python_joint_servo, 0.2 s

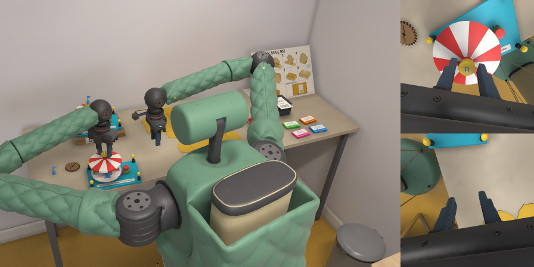R joints 109 41 -103 129 -80 81 2, 567 -82 152, 0 0 -100, 99 -11 0, 40. L joints 89 47 -83 126 92 -95 23, 608 137 137, 0 0 -100, -82 -57 0, 36. Torso joints 537. Camera -625 568 1155, 65 -49 -58, -56 -83 6
right.servo_j([1.905, 0.717, -1.804, 2.251, -1.392, 1.409, 0.030])
right.gripper.move(0.040)
left.servo_j([1.553, 0.829, -1.453, 2.199, 1.612, -1.661, 0.407])
left.gripper.move(0.036)
torso.move(0.537)

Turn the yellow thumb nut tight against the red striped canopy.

right.servo_j([1.906, 0.717, -1.803, 2.251, -1.390, 1.410, 0.030])
left.servo_j([1.565, 0.830, -1.464, 2.196, 1.619, -1.655, 0.874])
torso.move(0.536)
